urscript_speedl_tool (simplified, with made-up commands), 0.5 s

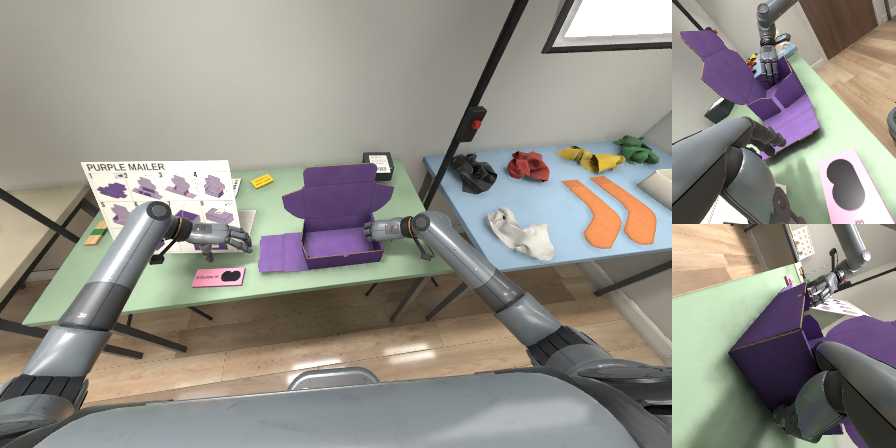R 130 640 444, -19 85 49, -98 -16 -10, 3, tips 14 38 122, 24 56 124, 6 59 124, -14 60 122. L -330 602 357, 9 100 3, -94 10 -32, 96, tips 16 13 122, 29 -106 124, 6 -106 125, -18 -107 121. Base. Head -4 52. Camera 661, 0 79 62, 100 0 0

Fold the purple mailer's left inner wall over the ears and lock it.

right: speedl(in_tool([-0.001, -0.010, -0.001, -0.27, 0.01, 0.16]), a=5)
right: rq_move(255)
right: set_thumb([0.003, -0.002, 0.002])
right: set_index([0.000, 0.000, 0.000])
right: set_middle([0.000, 0.000, 0.000])
right: set_ring([0.000, 0.000, 0.000])
left: speedl(in_tool([-0.001, 0.001, 0.001, 0.00, 0.00, 0.00]), a=5)
left: rq_move(0)
left: set_thumb([0.000, 0.000, 0.000])
left: set_index([0.000, 0.000, 0.000])
left: set_middle([0.000, 0.000, 0.000])
left: set_ring([0.000, 0.000, 0.000])
set_base([0.000, 0.000, 0.000])
set_head([0.00, 0.00])
